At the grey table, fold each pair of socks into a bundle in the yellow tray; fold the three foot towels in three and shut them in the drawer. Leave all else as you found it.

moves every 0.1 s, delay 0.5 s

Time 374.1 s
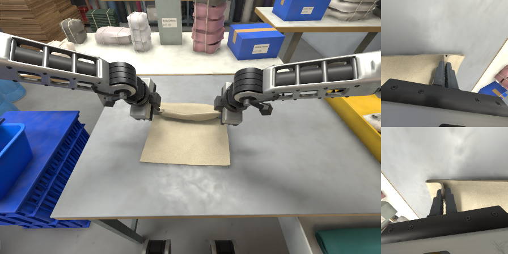C548 R526599352492587548494548412007e593527298 L471599356515587546507452588003e407517298 E500549

R500502487490500501500 L499502489490500501503
R499502485489500500500 L499503487489500501500
R499502482487500500503 L499502485488500501504
R498501481487500501500 L499502484487500501500
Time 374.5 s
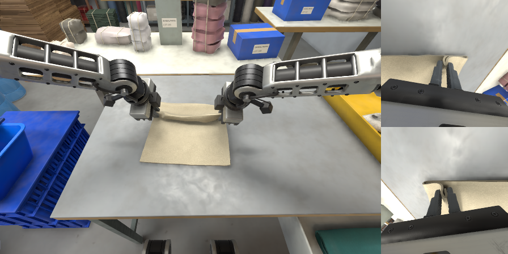C548 R526600350491591540494540408015e593527299 L470600353515591539506460592011e408516298 E500549

R499501481487500501507 L499500485487500501507
R500496486490500501500 L499495487489500500500
R499490491492501501506 L499490489492500500507
R499487493493501500500 L499487490494500501500
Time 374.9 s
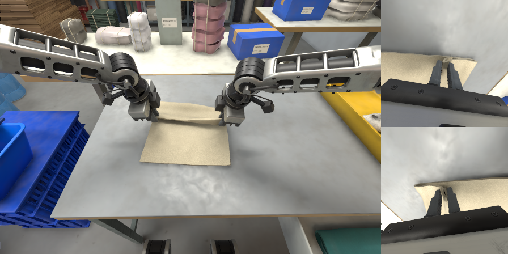C548 R525600344490596525494524403015e592527299 L470601348513596523507476597015e409516299 E500549

R499488494494500500500e499492500 L500488490494500501500
R500492497 L500493494
R500497499499500500500
hold
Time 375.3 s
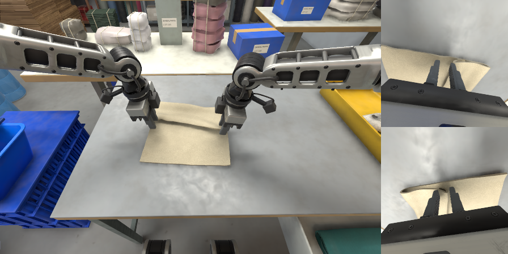C548 R525600337489599509494509401024e593527299 L470600342513599507507492599022e409517299 E500549

L500500500
R500500499500500500503 L500500499500500500503
R501501492500500499500 L499500492500500501500
R501501484499500498504 L498500484500500502503
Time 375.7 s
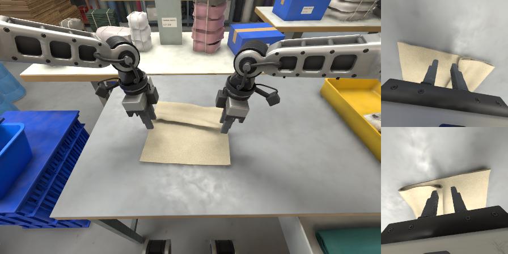C548 R525595335488599502493501400030e592524299 L469595339512599500507500600029e409515298 E500549

R501500476499500497500 L498500476500500503500
R500500471500500496503 L498500471500500504503e496489495
R500501469500500496500 L497501469500500504500e497489495
R500503469499500496500 L497503470500500503500e496491495
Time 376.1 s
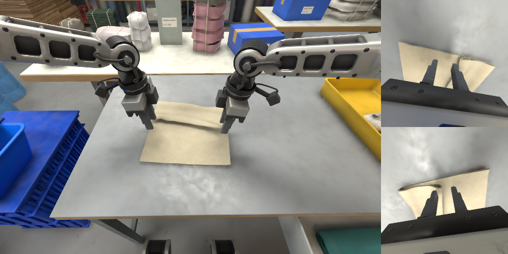C548 R525595333489599501493500400033e593524298 L469595337511599499507500600032e408514298 E500549

R500509472 L498509473499500502500e498498498
R499515478 L499514477
R499517487 L499517486
R500515496 L499515495
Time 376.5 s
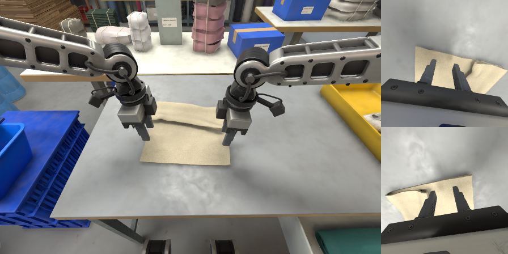C548 R525595321494600501493500400038e594523298 L468595325506600500507500600038e406511296 E500549

R500509500 L500509500
R500503500
hold
hold
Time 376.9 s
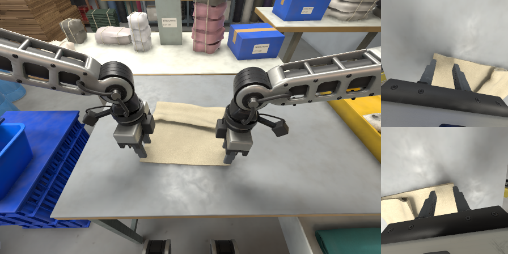C548 R525601312496600500493500400038e594525298 L467601316504600499507500600038e405511295 E500549

R500500500 L500500500
R500502500 L500501500
R500503500 L500502500
R500503500
R500503501500500500490 L500501501500500500494
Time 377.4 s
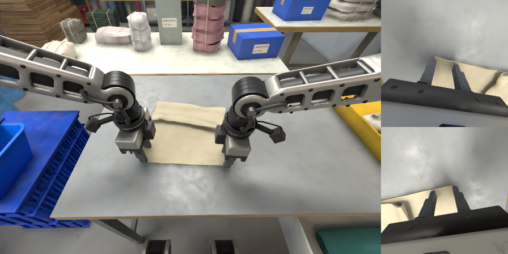C548 R525603312496600500493500400038e594526298 L467603316504600499507501600038e406513296 E500549

R500503502500500500490 L500501502
R500503503500500500490 L500501503500500500490
R500503503500500500496 L501501504500500500490
R501503504500500500490 L501501504500500500496
R501503504 L500501504
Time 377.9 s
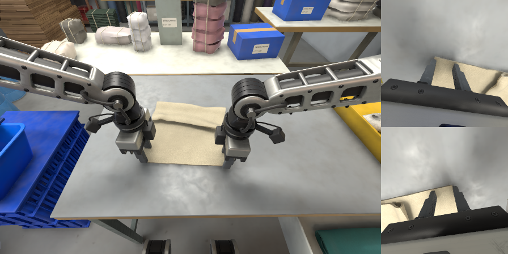C548 R525604312496600500493500400038e594526298 L467604316504600499507501600037e406513296 E500549

R501503504499500500492 L500502504500500500492
R501503505 L500502504
R501503504500500500497 L500502504500500500497
R500503504 L500502504
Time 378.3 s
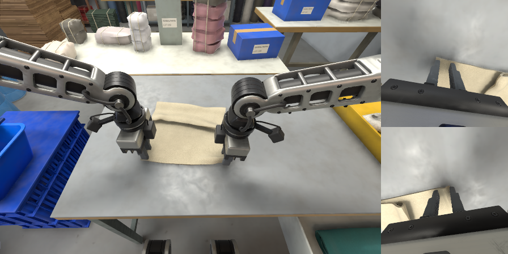C548 R525604313496600501493500400024e594526298 L468604317504600499507501600022e406513297 E500549

R500503503 L500502503500500500495
R501503502 L500503502
R501503501
hold
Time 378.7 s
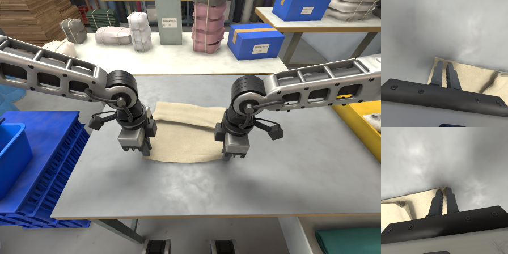C548 R525604315496600500493500400006e594527298 L468604319504600499507500600005e407514297 E500549

R500504501 L500503501
hold
hold
L500504500
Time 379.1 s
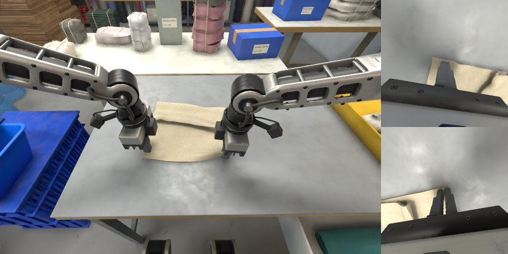C548 R525604316496600500493500400006e594527298 L468604320504600499507500600000e407514297 E500549

hold
L499503500
R501503500
hold
hold
R500504500
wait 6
L500504500
hold
L499503500
hold
hold
hold
hold
R501503500
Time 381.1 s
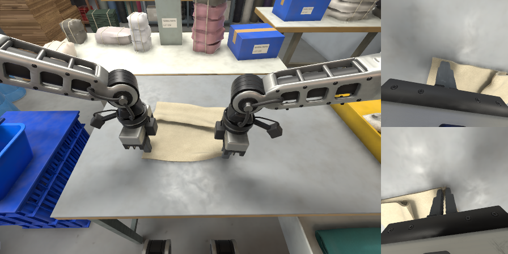C548 R525604316496600500493500400006e593527298 L468604320504600499507500600000e407514297 E500549

hold
R500504500
hold
hold
hold
hold
L500504500
hold
L499503500
hold
hold
hold
hold
hold
L500504500
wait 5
L499503500
hold
hold
L500504500
hold
hold
L500499499501501500510
L500495498502501501529
R501503500 L500496496503500500500
L500498495502500500519
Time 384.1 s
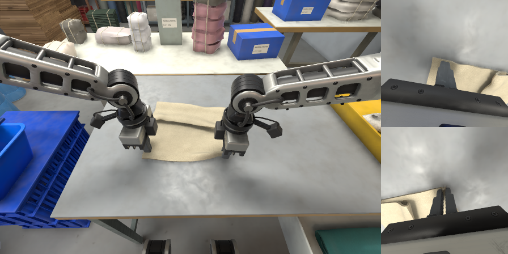C548 R525604316496600500493500400006e593527298 L468604320504600499507500600000e407514297 E500549

L500500494502500500500
L500501494
L500503496501500500500
L500504499
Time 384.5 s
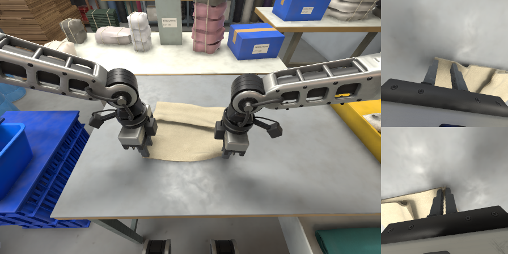C548 R525604316496600500493500400006e594527298 L468603319504600502507498600029e406513297 E500549

L500504499
L500502500
hold
hold
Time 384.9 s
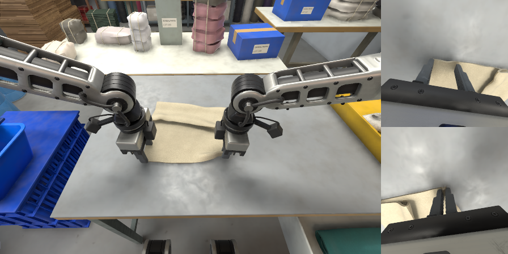C548 R525604316496600500493500400006e594527298 L468603317504600504507495600048e406512296 E500549

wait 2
L500502501500500500490
L501502503500500500490
L501501505500500500490
L500502506500500500490
L500502506500500500490
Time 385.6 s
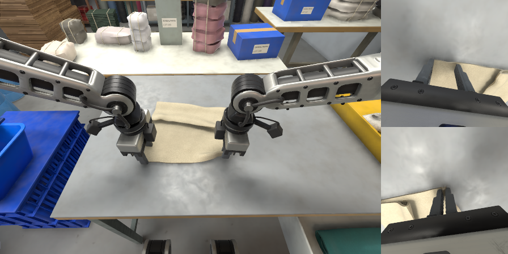C548 R525604316496600500493500400006e594527298 L468604316504600505508495600048e406513296 E500549

L500501505500500500494
L500501505500500500494
L500502505500500500490
L500502505500500500493
